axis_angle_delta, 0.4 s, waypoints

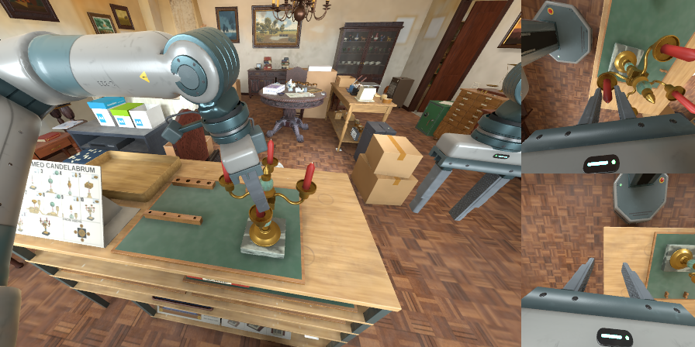R 418 -377 1147, 0 0 -100, 24 97 0, 66. L 410 14 1172, 9 -26 -96, 96 27 2, 31. Base. Camera 142 2 1445, 80 3 -60, 4 -100 0

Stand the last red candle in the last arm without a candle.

right position: 0.0 0.0 0.0
left position: 0.0 0.6 4.3; rotation: 0.22 0.04 0.97 2.6
base: 0.0 0.0 0.0
